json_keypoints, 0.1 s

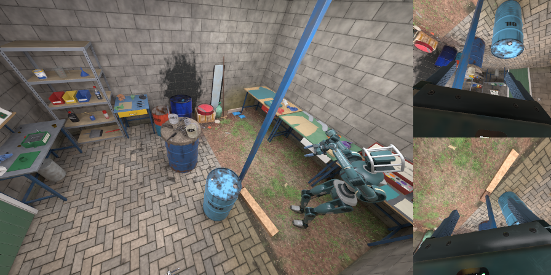R 381 -189 459, 18 1 -98, -1 100 1, 110. L 605 14 563, 67 -10 -74, 15 99 0, 110. Base. Camera 1335 1192 1540, 18 -70 -69, -95 -31 7
{"right": {"points": [359.7, -190.2, 577.0, 381.6, -254.3, 458.5, 380.2, -124.3, 459.3]}, "left": {"points": [525.0, 25.3, 652.1, 614.5, 78.0, 563.6, 595.4, -50.6, 563.2]}, "base": [0.0, 0.0, 0.000]}

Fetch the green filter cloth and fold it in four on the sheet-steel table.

{"right": {"points": [359.8, -189.9, 577.0, 381.6, -254.1, 458.6, 380.3, -124.1, 459.2]}, "left": {"points": [525.2, 25.8, 652.1, 614.7, 78.4, 563.6, 595.5, -50.2, 563.3]}, "base": [1.5, 12.1, 0.009]}
